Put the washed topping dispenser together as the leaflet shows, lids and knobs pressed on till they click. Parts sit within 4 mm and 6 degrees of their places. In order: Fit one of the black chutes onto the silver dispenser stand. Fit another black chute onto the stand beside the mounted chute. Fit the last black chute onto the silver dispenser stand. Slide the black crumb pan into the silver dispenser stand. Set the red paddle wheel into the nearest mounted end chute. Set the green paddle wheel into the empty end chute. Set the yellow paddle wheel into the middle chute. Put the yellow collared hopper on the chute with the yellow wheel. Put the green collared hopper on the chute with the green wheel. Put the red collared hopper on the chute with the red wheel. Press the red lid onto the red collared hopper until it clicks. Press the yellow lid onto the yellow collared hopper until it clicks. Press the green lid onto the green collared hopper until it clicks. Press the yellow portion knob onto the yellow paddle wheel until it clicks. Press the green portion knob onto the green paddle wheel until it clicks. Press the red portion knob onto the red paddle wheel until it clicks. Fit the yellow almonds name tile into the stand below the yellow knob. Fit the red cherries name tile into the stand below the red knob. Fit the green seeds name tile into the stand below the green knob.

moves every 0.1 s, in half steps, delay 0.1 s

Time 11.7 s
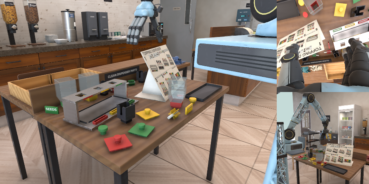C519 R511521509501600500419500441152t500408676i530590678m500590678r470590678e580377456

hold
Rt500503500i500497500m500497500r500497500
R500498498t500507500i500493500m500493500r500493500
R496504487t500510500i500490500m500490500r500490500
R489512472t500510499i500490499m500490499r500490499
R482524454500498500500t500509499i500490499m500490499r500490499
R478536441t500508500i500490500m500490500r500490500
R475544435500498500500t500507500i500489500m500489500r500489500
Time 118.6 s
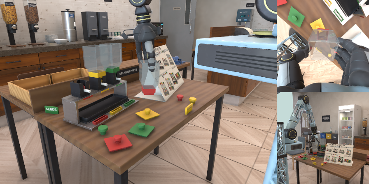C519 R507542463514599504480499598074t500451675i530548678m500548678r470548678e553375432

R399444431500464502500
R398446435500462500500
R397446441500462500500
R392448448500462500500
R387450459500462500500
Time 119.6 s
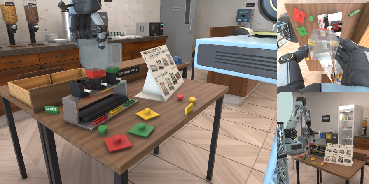C519 R451517445510599514423498564074t500451675i530548678m500548678r470548678e536383428

R423502545502478500500
R456514529502486500500
R479522513
R495526503
R502522500500500502500
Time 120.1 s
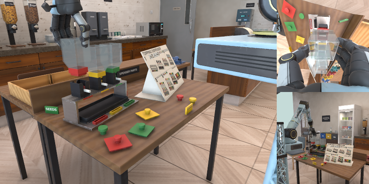C519 R436520453508598516415499553074t500451675i530548678m500548678r470548678e528391433

R502514500
hold
hold
hold
hold
R497502493507500497500
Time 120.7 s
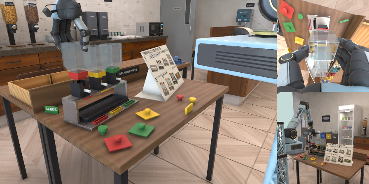C519 R436523453508598516415498553074t500451675i530548678m500548678r470548678e528391434

R494508489512500492500
R491512484514500490500
R492516486514500490500
R495512493511500494500
R499510496
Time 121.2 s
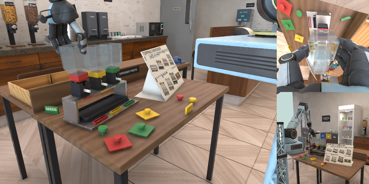C519 R435526451514596526415499553074t500451675i530548678m500548678r470548678e521395428

R498508498
R500506500
R499502496
R499502494
R500502498498500502500
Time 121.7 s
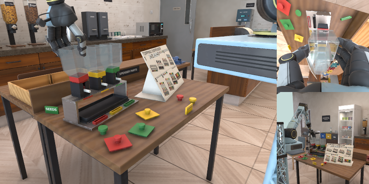C519 R434527449515595526415499552074t500451675i530548678m500548678r470548678e520396427

R503502505493500503500
R508504512491500506500
R511506516488500508500
R509504516488500508500
R508506514491500506500
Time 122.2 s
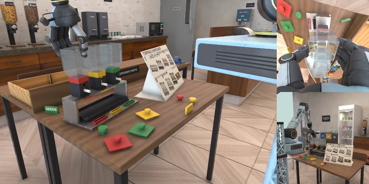C519 R436528452510598519415498552074t500451675i530548678m500548678r470548678e523394432

R506506509493500503500
R503506505
R501506504498500502500
hold
hold
